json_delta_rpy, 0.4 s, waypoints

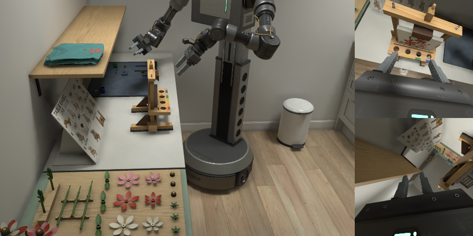R 573 -228 1085, 97 25 -6, -21 62 -76, 30. L 594 128 1079, 46 -48 -74, -69 -73 5, 82. Base. Camera 1799 1170 1734, -65 -57 -51, -66 75 1

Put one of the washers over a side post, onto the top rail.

{"right": {"position": {"x": -28.0, "y": -104.5, "z": -50.0}, "rotation": {"roll": 15.8, "pitch": 9.0, "yaw": -18.9}}, "left": {"position": {"x": -0.9, "y": -0.5, "z": -0.7}}, "base": {"forward": 0.0, "left": 0.0, "turn_left": 0.1}}
